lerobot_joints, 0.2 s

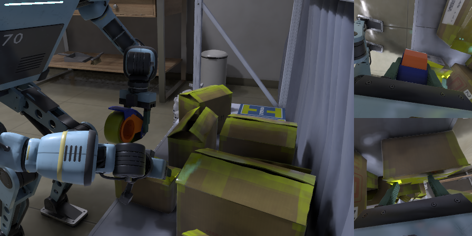R joints 75 8 -53 61 82 -64 -81, 512 62 418, -19 75 -63, -97 -24 0, 75. L joints 54 40 -44 128 43 -94 -28, 375 169 483, 1 -18 -98, 100 7 0, 58. Torso joints 165. Base. Camera 917 -535 899, -44 80 -40, 88 48 0
{"right_j1.pos": 75.1, "right_j2.pos": 7.6, "right_j3.pos": -53.0, "right_j4.pos": 61.1, "right_j5.pos": 82.3, "right_j6.pos": -63.6, "right_j7.pos": -81.5, "right_grip.pos": 68, "left_j1.pos": 53.6, "left_j2.pos": 40.1, "left_j3.pos": -44.1, "left_j4.pos": 127.6, "left_j5.pos": 42.9, "left_j6.pos": -94.3, "left_j7.pos": -28.3, "left_grip.pos": 52, "t1.pos": 165.2, "forward.pos": 0.0, "left.pos": 0.0, "turn_left.pos": 0.0}

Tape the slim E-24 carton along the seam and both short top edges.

{"right_j1.pos": 75.0, "right_j2.pos": 7.6, "right_j3.pos": -53.3, "right_j4.pos": 60.7, "right_j5.pos": 81.7, "right_j6.pos": -63.2, "right_j7.pos": -81.7, "right_grip.pos": 68, "left_j1.pos": 55.1, "left_j2.pos": 33.7, "left_j3.pos": -48.0, "left_j4.pos": 122.4, "left_j5.pos": 38.0, "left_j6.pos": -93.6, "left_j7.pos": -27.3, "left_grip.pos": 44, "t1.pos": 164.9, "forward.pos": 0.0, "left.pos": 0.0, "turn_left.pos": 0.0}
